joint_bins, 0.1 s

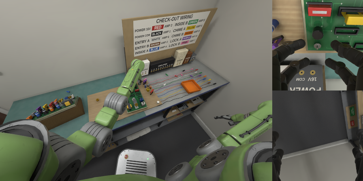R joints 56 -16 87 44 65 -153 -3, 319 -543 126, 0 0 -100, 98 20 0, 126, tips 18 -74 147, 18 74 147, -18 74 147, -18 -74 147. L joints -16 32 44 24 24 -106 -18, 692 67 91, 25 10 -96, -40 92 0, 42, tips 18 29 146, 18 -29 146, -18 -22 145, -18 22 145. Torso joints 739. Base. Camera 109 5 719, 61 6 -79, 9 -100 0

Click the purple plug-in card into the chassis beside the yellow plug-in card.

128 128 128 128 128 128 128 255 128 128 128 128 128 128 128 128 128 128 128 128 128 129 132 127 131 122 130 119 128 127 128 128 128 128 128 127 128 128 128 128 128 128 128 128
